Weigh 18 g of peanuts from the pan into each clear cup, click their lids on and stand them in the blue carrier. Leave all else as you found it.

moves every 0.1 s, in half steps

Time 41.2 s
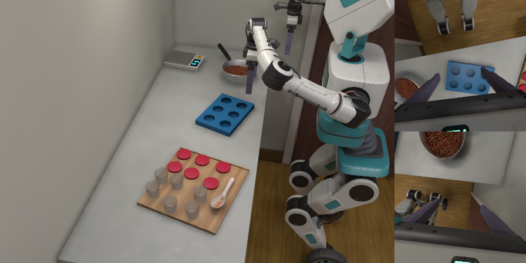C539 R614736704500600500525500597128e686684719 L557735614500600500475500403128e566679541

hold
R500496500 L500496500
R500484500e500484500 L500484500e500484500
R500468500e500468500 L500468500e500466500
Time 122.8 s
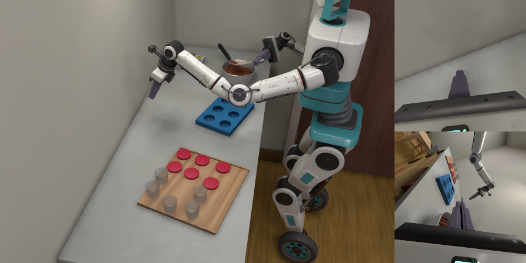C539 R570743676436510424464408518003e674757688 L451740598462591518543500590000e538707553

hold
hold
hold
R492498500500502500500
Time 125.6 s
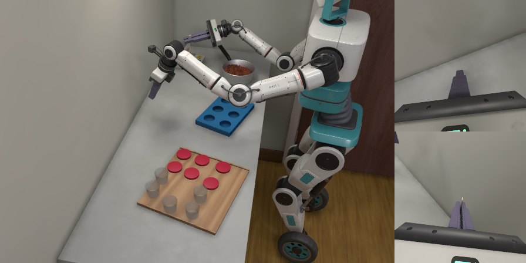C539 R483728707403522486477453585003e608742680 L451740598462591518543500590000e538707553

R492478531471502492500
R491480534470502490500
R491484534468500491500
R491486534469500492500
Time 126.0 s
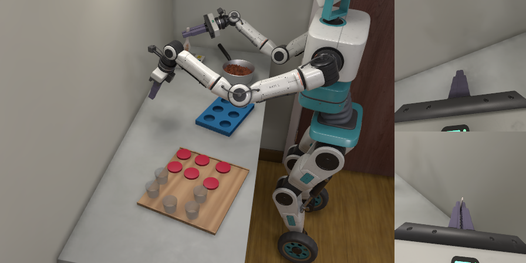C539 R481724714405525481475476594003e602735686 L451740598462591518543500590000e538707553

R491488534471500494500
R492490529475500493500
R495494524479500494500
R496496516486502496500
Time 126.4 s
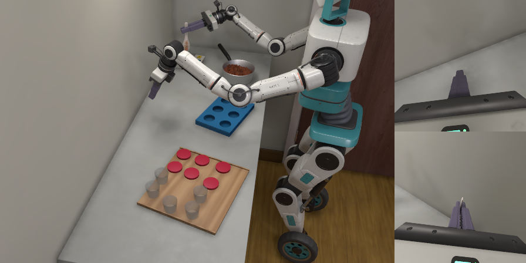C539 R480722720406526476474497597003e599728692 L451740598462591518543500590000e538707553

R499498511493502498500
R499500504498500499500
hold
hold
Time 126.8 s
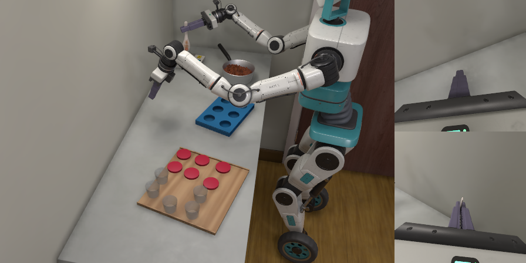C539 R480721722407526475474501597003e598727693 L451740598462591518543500590000e538707553

R500492494502500501500
R502482487507500504500
R511472474516498504500
R522468460520494505500
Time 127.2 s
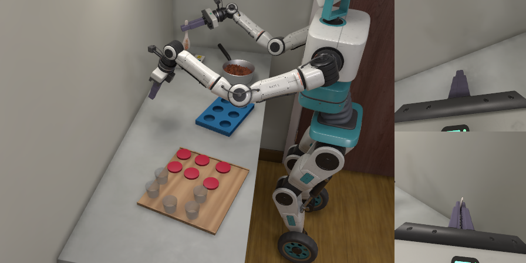C539 R481718719406526476474494596003e599728691 L451740598462591518543500590000e538707553

R547474440517484508500
R571490423513476509500e531548472
R585500415510470507500e537550470
R589504413509468508500
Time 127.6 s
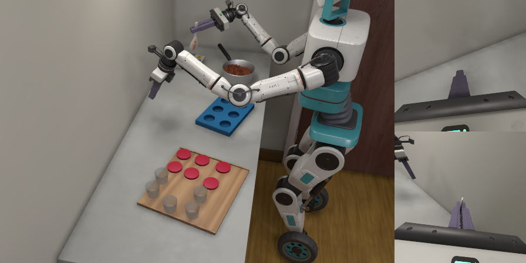C539 R495714703409524466461481590003e605738685 L451740598462591518543500590000e538707553

R592506415508466506500
R592508415508466506500
R593508419508466506500
R593508419506466507500e538530481
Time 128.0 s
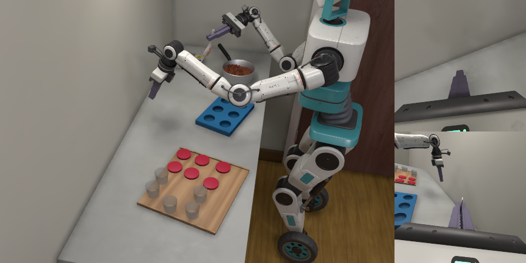C539 R515716685418522447443474577003e614747682 L451740598462591518543500590000e538707553

R593508421506466507500e536526479
R594508423508468506500
R595508424509468508500e550526508
R593508427509466508500e560526526
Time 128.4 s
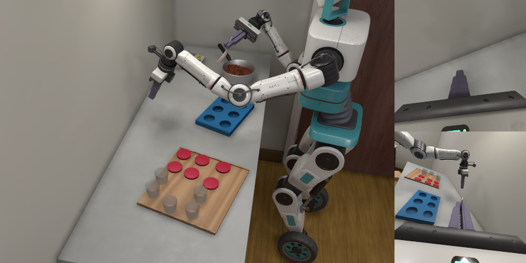C539 R533717670429522433430467563003e624753679 L451740598462591518543500590000e538707553

R585508435506468507500e556518529
R573508443506474505500e550512527
R553506460505480503500e538508522
R533504476502488501500e522504519
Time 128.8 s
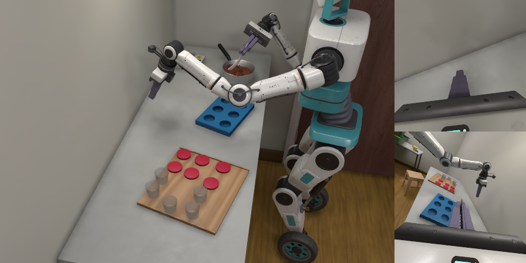C539 R551719656444524420420460544003e635756684 L451740598462591518543500590000e538707553

R516502489500494500500e512502511
hold
hold
hold
B500500499
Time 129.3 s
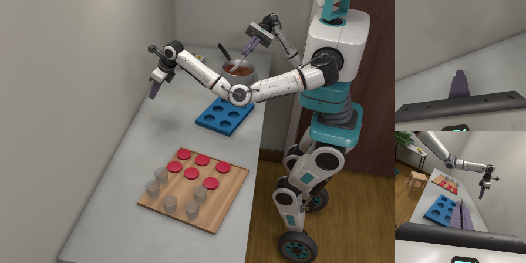C539 R553719655446524419419460542003e637757686 L451740598462591518543500590000e538707553

B500500493
B500500482
B500500469
R501500502 L501500504 B500500457
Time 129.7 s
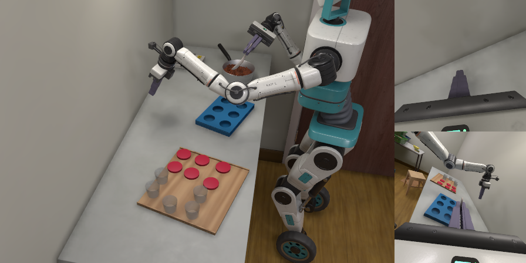C539 R555719659442524422421460546003e641757686 L451740608463591520547500588000e535707559

L501500504 B500500447
R501500502 L501500504 B500500439
B500500432
B500500427
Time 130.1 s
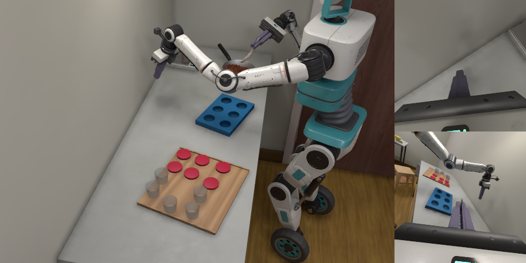C539 R565719673431524432429460558003e655757686 L453740639467591525561500580000e528707580

B500500425
R502500499 L501498502 B500500426
B500500429
L500500500 B500500433
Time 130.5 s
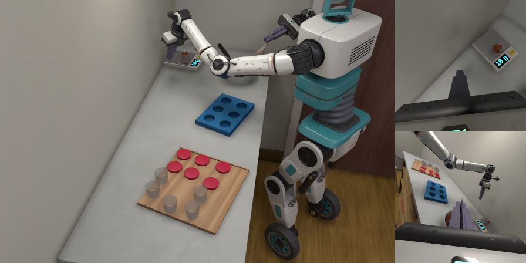C539 R582719690417524449444460573003e672757682 L466740683473591532577500564000e525707608

L498500499 B500500440
L498500499 B500500448
B500500459
L499500498 B500500471
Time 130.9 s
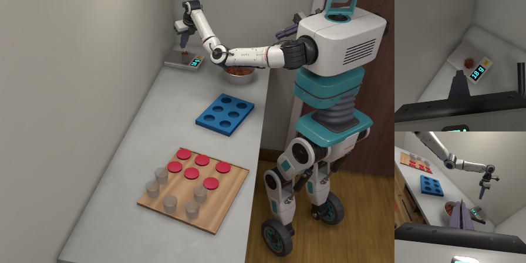C539 R598719701409524466459460582003e684757677 L483740715480591537588500548000e526707628

R498500499 L499500496 B500500483
R496500499 L496500495
hold
hold
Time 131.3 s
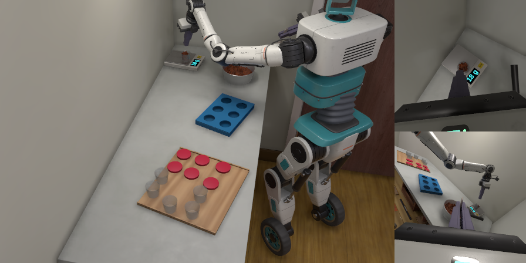C539 R601719702408524469461460583003e686757675 L485740719481591537589500546000e526707631

hold
hold
L499502504502498501510
L497506511505498503533
L497512524510496505500
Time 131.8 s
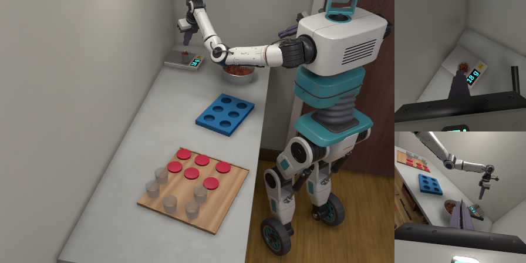C539 R601719702408524469461460583003e686757675 L485741720480590539589500546000e527708630

L495516533512494507540
L494518537515492508537
L494518535515492508526
L495514526512494507500
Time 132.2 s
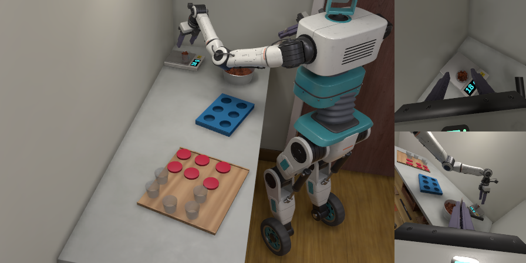C539 R601719702408524469461460583003e686757675 L484744728473584546586500551066e529712631

L499508517507496504500
L500502508
hold
hold
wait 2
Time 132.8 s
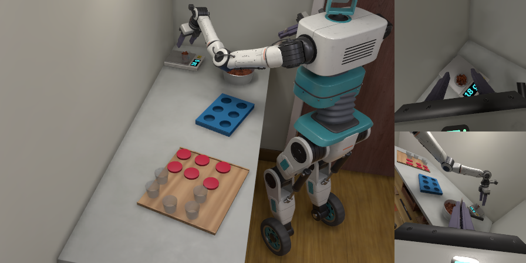C539 R601719702408524469461460583003e686757675 L484745730470582549585500553066e529713631

L498508501
L498518501
L499534498
L499544498501500502500
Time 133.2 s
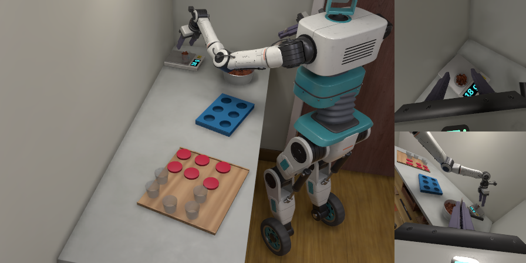C539 R601719702408524469461460583003e686757675 L483749730470582549585500552066e530715630

L498550499
L498548499
L498536501
L500522500
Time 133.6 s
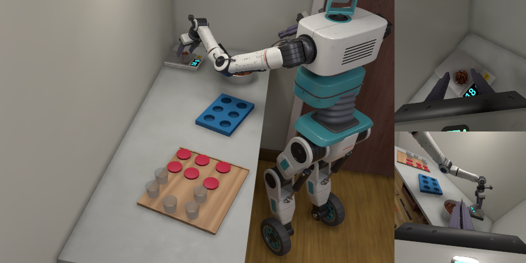C539 R601719702408524469461460583003e686757675 L483759730470582549585500553066e531719629

L500510500
hold
hold
L500498500500500500483
hold
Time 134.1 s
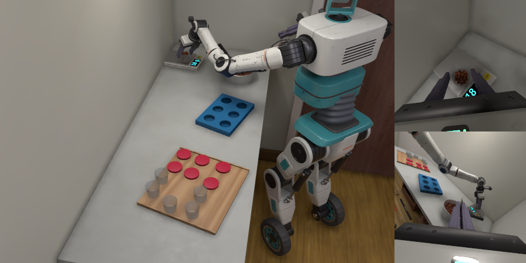C539 R601719702408524469461460583003e686757675 L483760730470582549585500552066e531719629

L500500500
hold
hold
hold
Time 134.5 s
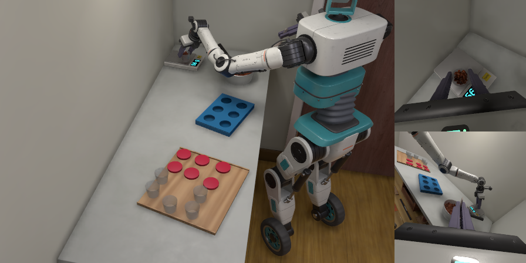C539 R601719702408524469461460583003e686757675 L483760730470582549585500552051e531719629

L500488500
L504474499
L513456496500502500500
L527450494
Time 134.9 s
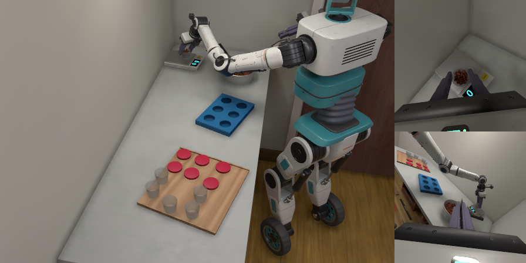C539 R601719702408524469461460583003e686757675 L484755730470582549585500552051e530718628

L549462488500504500500
L562480484500506500500
L552492485500506500500
L535498492
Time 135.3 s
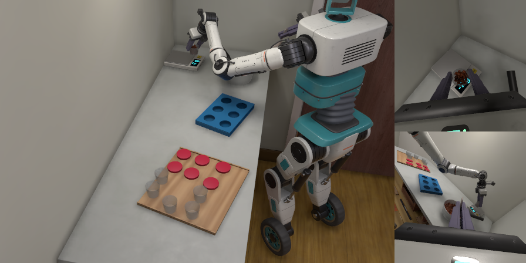C539 R601719702408524469461460583003e686757675 L494749727471581550587501549051e529721624

L518500497
hold
hold
hold
